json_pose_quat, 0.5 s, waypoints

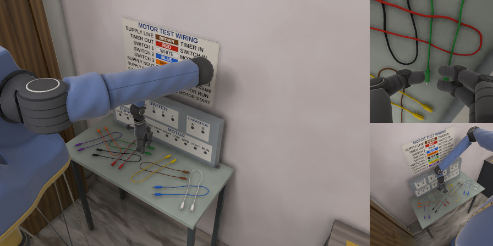R 656 -183 36, 5 -9 -100, 98 17 3, 22, tips 0 -23 158, 15 21 160, -15 21 160. Camera -417 -861 1178, 73 30 -61, 41 -91 3
{"arm": {"position": [0.656, -0.183, 0.036], "rotation": [0.045, 0.643, 0.764, -0.018], "gripper": 0.022, "thumb": [0.000, -0.023, 0.158], "index": [0.015, 0.021, 0.160], "middle": [-0.015, 0.021, 0.160]}}

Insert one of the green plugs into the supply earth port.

{"arm": {"position": [0.652, -0.189, 0.003], "rotation": [0.048, 0.648, 0.760, -0.016], "index": [0.015, 0.022, 0.160], "middle": [-0.015, 0.022, 0.160]}}
